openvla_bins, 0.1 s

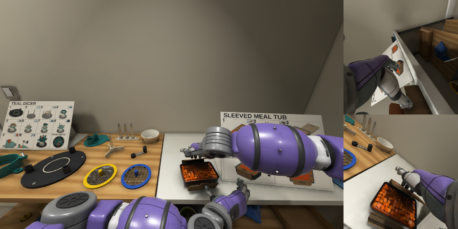R 101 214 486, 0 92 40, -9 -40 91, 0, tips 65 96 80, 23 81 105, 5 84 111, -13 78 105. L 182 265 411, 8 0 100, -100 5 8, 96, tips 16 8 123, 21 -106 124, 4 -106 125, -13 -107 122. Base. Camera 1318, 0 -94 -34

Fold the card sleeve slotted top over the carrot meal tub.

128 128 128 128 128 128 0 128 128 128 128 128 128 128 128 128 128 128 128 128 128 128 128 128 128 255 128 128 128 128 128 128 128 128 128 128 128 128 128 128 128
